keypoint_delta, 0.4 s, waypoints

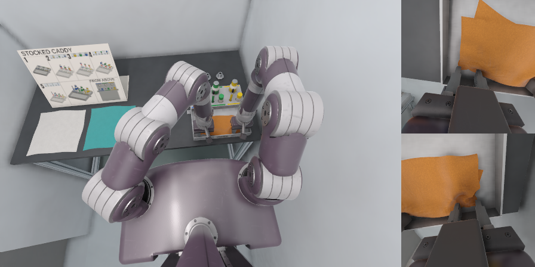R 193 830 382, 0 100 -1, 100 0 9, 35. L 13 830 364, 0 100 0, 100 0 9, 34. Base. Head -6 66. Camera 850, 0 91 41, 100 0 0

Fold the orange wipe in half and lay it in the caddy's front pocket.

R501502500506500500497500499 L498502499504500500495499500 B500500500
